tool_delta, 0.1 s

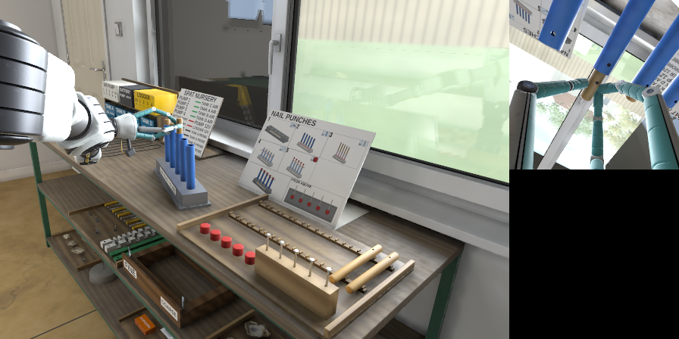R -244 288 1201, 81 6 58, -58 -1 81, 11, tips 0 -15 197, 4 9 196, -4 10 196. Base. Camera 509, 1 34 94, 100 -4 0

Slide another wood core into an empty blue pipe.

R500500501500500500489t500503499i502495499m498496499 B500500500
